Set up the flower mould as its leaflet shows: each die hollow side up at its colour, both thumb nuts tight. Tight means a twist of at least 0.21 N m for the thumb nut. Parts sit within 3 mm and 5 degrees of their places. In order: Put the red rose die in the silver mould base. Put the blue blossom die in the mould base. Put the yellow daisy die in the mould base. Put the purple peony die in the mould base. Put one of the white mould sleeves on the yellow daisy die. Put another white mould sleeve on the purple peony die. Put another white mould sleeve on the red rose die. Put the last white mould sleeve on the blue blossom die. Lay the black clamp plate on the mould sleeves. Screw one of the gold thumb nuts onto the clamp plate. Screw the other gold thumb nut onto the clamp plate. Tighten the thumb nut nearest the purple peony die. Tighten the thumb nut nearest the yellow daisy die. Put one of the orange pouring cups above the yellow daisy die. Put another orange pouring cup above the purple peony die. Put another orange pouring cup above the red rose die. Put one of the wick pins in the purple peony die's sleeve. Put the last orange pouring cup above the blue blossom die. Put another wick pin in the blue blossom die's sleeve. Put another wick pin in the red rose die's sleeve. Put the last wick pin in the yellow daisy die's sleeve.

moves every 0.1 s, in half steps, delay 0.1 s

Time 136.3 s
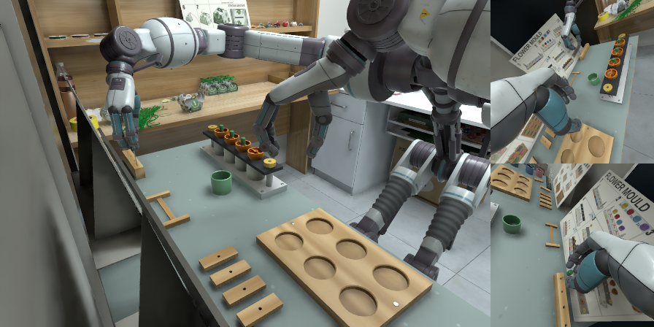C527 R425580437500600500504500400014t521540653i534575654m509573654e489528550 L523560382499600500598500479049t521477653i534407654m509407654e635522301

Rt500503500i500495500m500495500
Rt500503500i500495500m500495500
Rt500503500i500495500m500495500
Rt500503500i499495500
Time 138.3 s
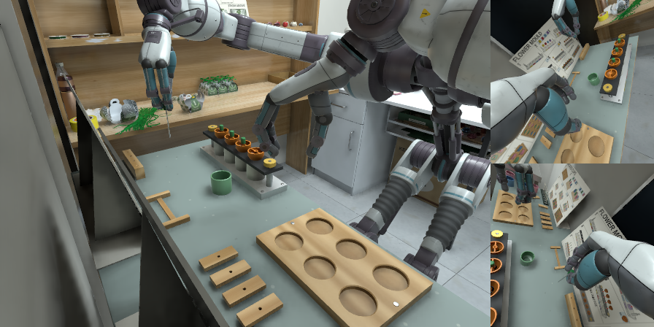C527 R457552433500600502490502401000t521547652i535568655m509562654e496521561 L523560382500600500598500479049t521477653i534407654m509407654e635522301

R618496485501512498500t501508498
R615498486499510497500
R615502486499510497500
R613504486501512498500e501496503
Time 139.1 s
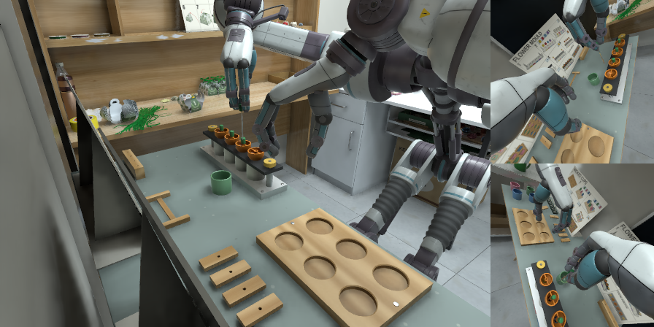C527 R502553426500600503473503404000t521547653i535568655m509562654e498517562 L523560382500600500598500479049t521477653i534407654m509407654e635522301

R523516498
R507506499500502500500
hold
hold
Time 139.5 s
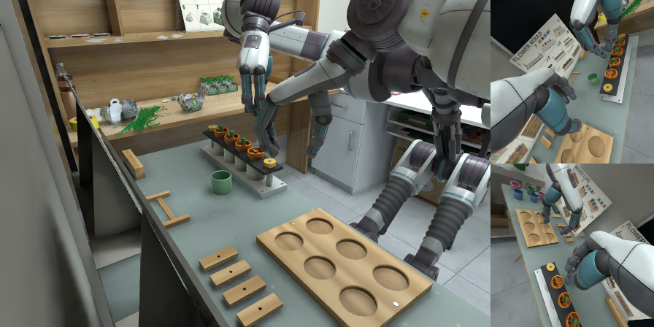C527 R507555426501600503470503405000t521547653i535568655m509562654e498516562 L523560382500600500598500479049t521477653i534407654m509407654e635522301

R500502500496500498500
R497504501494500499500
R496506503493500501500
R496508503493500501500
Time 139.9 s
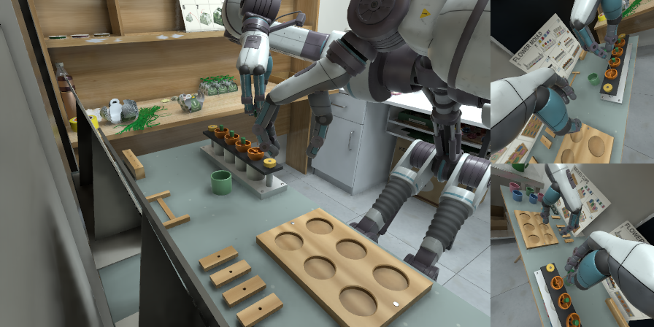C527 R506556426501600500470501405000t521547653i535568655m509562654e499518564 L523560382499600500598501479049t521477653i534407654m509407654e635522301

R499508502
R500506500
R500506500
R500508500
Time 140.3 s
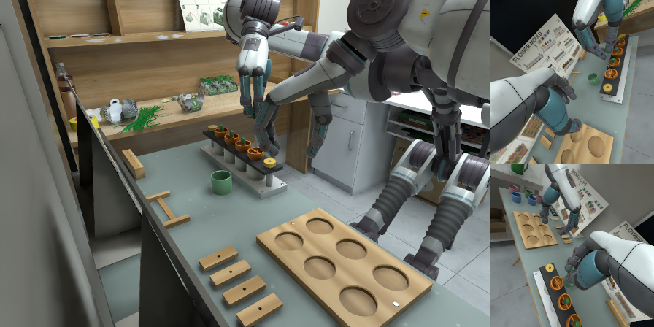C527 R506557426501600498470498405000t521547653i535568655m509562654e499519565 L523560382499600500598501479049t521477653i534407654m509407654e635522301

R500512500
R500516500
R500512500
R500504500499500502500
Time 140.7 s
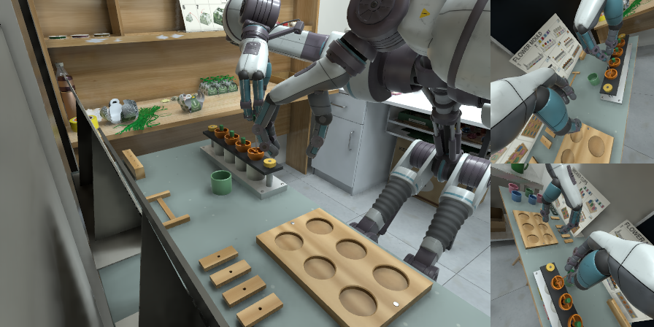C527 R506560426501600498470498405000t521547653i535568655m509562654e499520565 L523560382499600500598501479049t521477653i534407654m509407654e635522301

hold
hold
R500520500
R499542502
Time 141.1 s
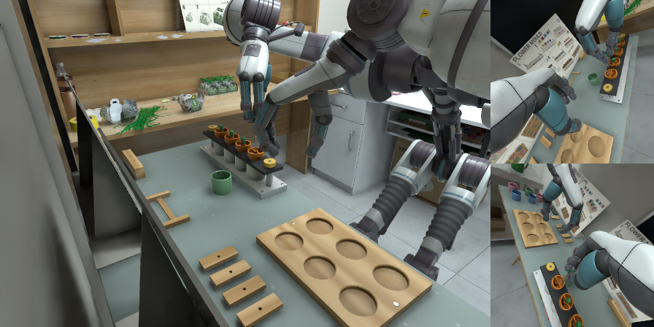C527 R506560426500600498470498405000t521547653i535568655m509562654e499520566 L523560382499600500598501479049t521477653i534407654m509407654e635522301

R499560502
R500564500498500499500e499528506
R502560501
R500550500
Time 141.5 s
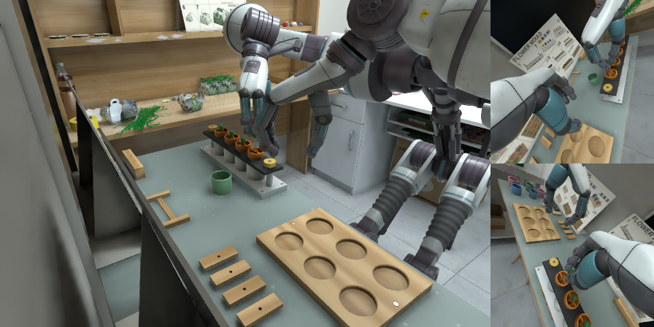C527 R506572426501600497470498405000t521547653i535568655m509562654e499525567 L523560382499600500598501479049t521477653i534407654m509407654e635522301

R500528500
hold
R500500500
hold
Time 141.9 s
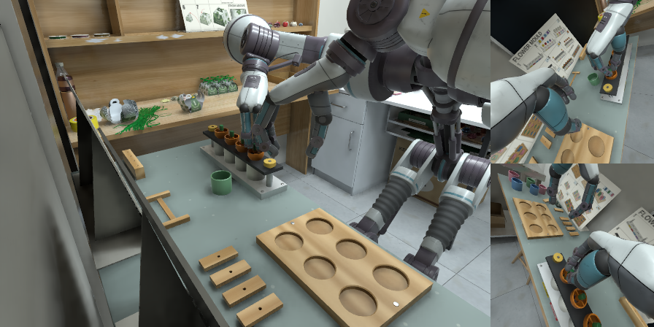C527 R506577426500600497470497405000t521547653i535568655m509562654e499526567 L523560382499600500598501479049t521477653i534407654m509407654e635522301

hold
R500498500t501504499i498497499m500502500
Rt500498500i500503500m500509501
R500498500t500494501i501508501m500512501
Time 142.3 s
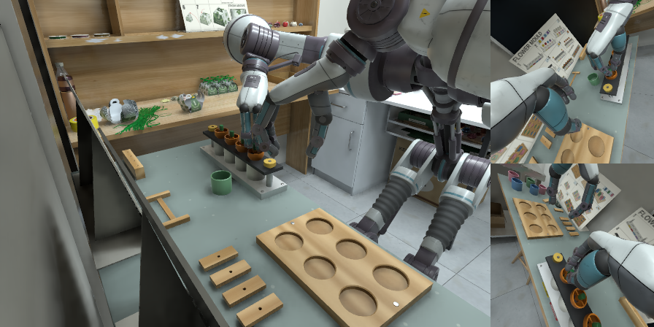C527 R506577426500600497470497405000t521547653i534569655m509564654e499526567 L523560382499600500598500479049t521477653i534407654m509407654e635522301

R500498500t500493501i500508500m500513501
Ri499505499m500509500
R500498500t500498500i499501499m500503500
R500492500
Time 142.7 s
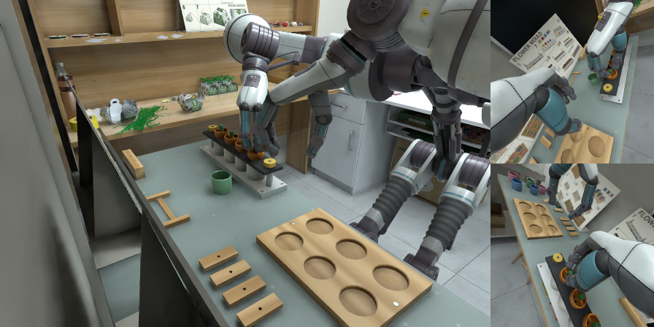C527 R506576426500600497470497405016t521540653i534576654m509577654e499526567 L523560382499600500598500479049t521477653i534407654m509407654e635522301

R500480500m500499500
R502458501
R502438501
R502418505
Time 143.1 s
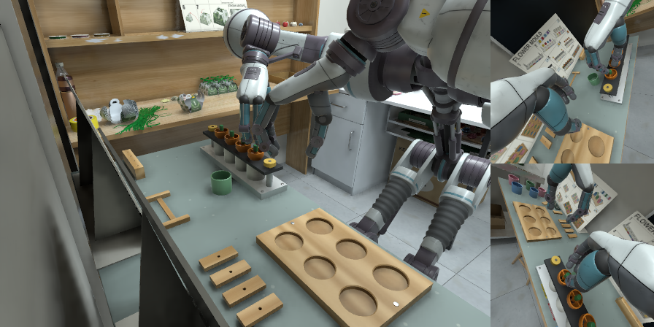C527 R506569426500600497470497405015t521540653i534576654m509576654e500523567 L523560382500600500598500479049t521477653i534407654m509407654e635522301

R502408514e507480503
R505410531e514492518
R507422550
R507448568
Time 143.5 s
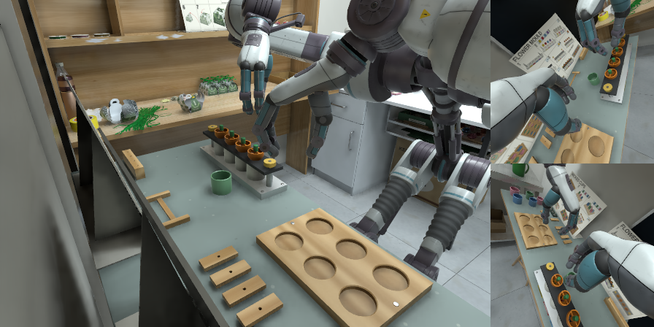C527 R507551432500600497470497405015t521540653i534576654m509576654e503521571 L523560382499600500598501479049t521477653i534407654m509407654e635522301

R508476575
R508502562
R505514540
R501512521
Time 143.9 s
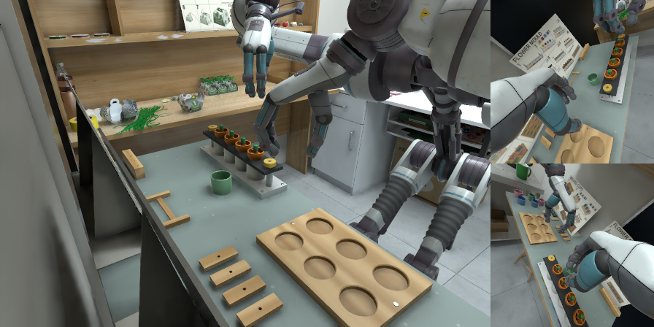C527 R509549444500600496470496405015t521540653i534576654m509576654e510528581 L523560382499600500598501479049t521477653i534407654m509407654e635522301

hold
hold
hold
R500502500
hold
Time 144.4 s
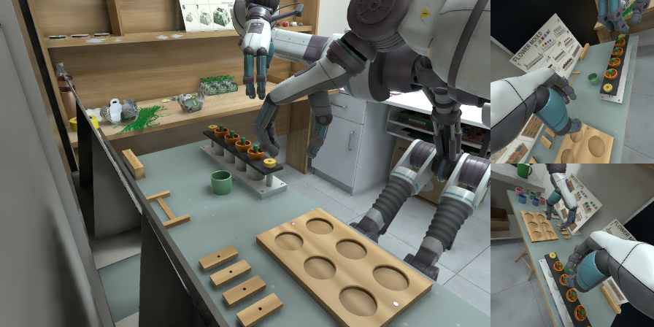C527 R509549445500600497470497405015t521540653i534576654m509576654e511528581 L523560382499600500598501479049t521477653i534407654m509407654e635522301

hold
hold
hold
hold
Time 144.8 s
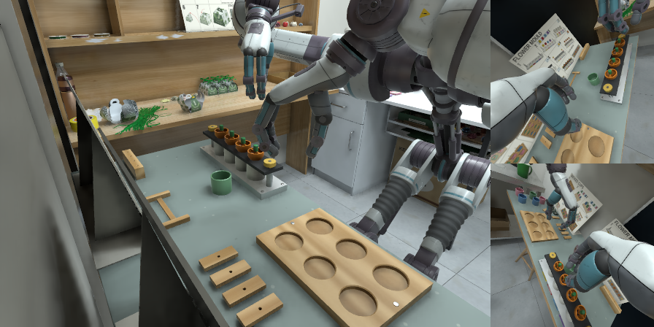C527 R509549445500600497470497405015t521540653i534576654m509576654e511528581 L523560382499600500598500479049t521477653i534407654m509407654e635522301

hold
hold
hold
hold
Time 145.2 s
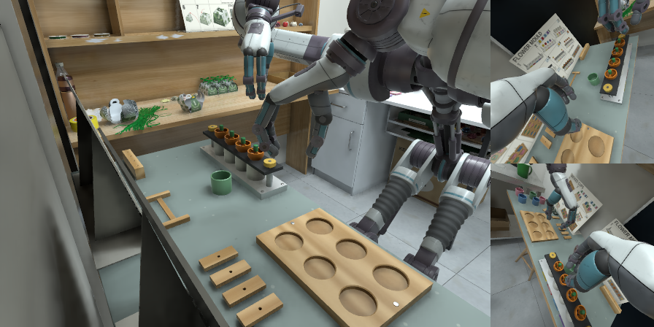C527 R509549445500600497470497405015t521540653i534576654m509576654e511528581 L523560382499600500598501479049t521477653i534407654m509407654e635522301

done
